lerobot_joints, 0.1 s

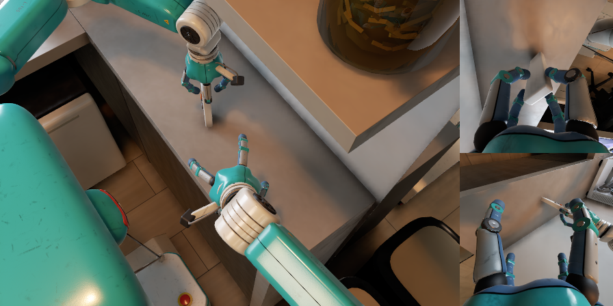R joints 87 61 -70 138 72 -52 69, 361 -46 227, 28 61 -74, 71 39 59, 124, tips 0 -68 125, 70 0 124, 0 70 124, -70 0 124. L joints 80 52 -68 102 -91 91 -53, 465 185 140, 0 0 -100, -49 -87 0, 44, tips 0 27 124, 22 0 123, 0 -30 124, -22 0 123. Torso joints 374. Camera 177 -318 983, 25 36 -90, 81 -58 -1
{"right_j1.pos": 86.7, "right_j2.pos": 60.8, "right_j3.pos": -70.0, "right_j4.pos": 138.1, "right_j5.pos": 71.7, "right_j6.pos": -51.9, "right_j7.pos": 68.5, "right_grip.pos": 99, "right_thumb_x.pos": 0.0, "right_thumb_y.pos": -67.8, "right_thumb_z.pos": 125.2, "right_index_x.pos": 70.0, "right_index_y.pos": 0.0, "right_index_z.pos": 124.4, "right_middle_x.pos": 0.0, "right_middle_y.pos": 70.0, "right_middle_z.pos": 124.4, "right_ring_x.pos": -70.0, "right_ring_y.pos": 0.0, "right_ring_z.pos": 124.4, "left_j1.pos": 79.7, "left_j2.pos": 51.6, "left_j3.pos": -68.0, "left_j4.pos": 102.1, "left_j5.pos": -91.0, "left_j6.pos": 90.7, "left_j7.pos": -53.1, "left_grip.pos": 35, "left_thumb_x.pos": 0.0, "left_thumb_y.pos": 27.4, "left_thumb_z.pos": 123.5, "left_index_x.pos": 22.2, "left_index_y.pos": 0.0, "left_index_z.pos": 123.3, "left_middle_x.pos": 0.0, "left_middle_y.pos": -30.1, "left_middle_z.pos": 123.6, "left_ring_x.pos": -22.2, "left_ring_y.pos": 0.0, "left_ring_z.pos": 123.3, "t1.pos": 374.4}

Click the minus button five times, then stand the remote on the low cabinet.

{"right_j1.pos": 86.7, "right_j2.pos": 60.8, "right_j3.pos": -70.0, "right_j4.pos": 138.1, "right_j5.pos": 71.7, "right_j6.pos": -51.9, "right_j7.pos": 68.6, "right_grip.pos": 19, "right_thumb_x.pos": 0.0, "right_thumb_y.pos": 6.2, "right_thumb_z.pos": 120.7, "right_index_x.pos": 26.3, "right_index_y.pos": 0.0, "right_index_z.pos": 131.6, "right_middle_x.pos": 0.0, "right_middle_y.pos": 26.3, "right_middle_z.pos": 131.6, "right_ring_x.pos": -26.3, "right_ring_y.pos": 0.0, "right_ring_z.pos": 131.6, "left_j1.pos": 79.7, "left_j2.pos": 51.6, "left_j3.pos": -68.0, "left_j4.pos": 102.1, "left_j5.pos": -91.0, "left_j6.pos": 90.7, "left_j7.pos": -53.1, "left_grip.pos": 33, "left_thumb_x.pos": 0.0, "left_thumb_y.pos": 26.6, "left_thumb_z.pos": 122.9, "left_index_x.pos": 16.7, "left_index_y.pos": 0.0, "left_index_z.pos": 123.3, "left_middle_x.pos": 0.0, "left_middle_y.pos": -28.5, "left_middle_z.pos": 123.3, "left_ring_x.pos": -16.7, "left_ring_y.pos": 0.0, "left_ring_z.pos": 123.3, "t1.pos": 374.4}
